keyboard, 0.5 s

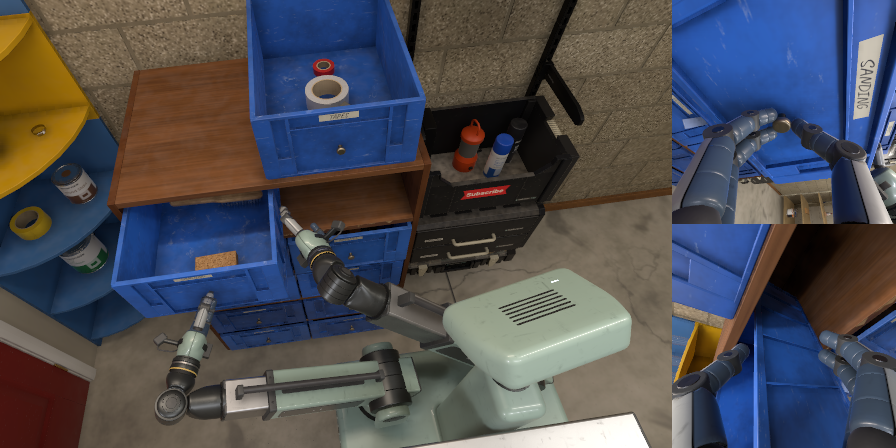R -120 832 556, -39 36 85, 59 80 -7, 77, tips 0 -48 145, 12 47 146, -12 47 146. L -340 936 403, 12 10 99, 36 -93 5, 15, tips 0 16 145, 12 -16 146, -12 -15 146. Camera 2017, -3 84 55, 100 4 0

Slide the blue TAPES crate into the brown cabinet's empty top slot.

R> a44 f10 w28 L> z24 thumb 0 10 0 index 0 -10 0 middle 0 -10 0
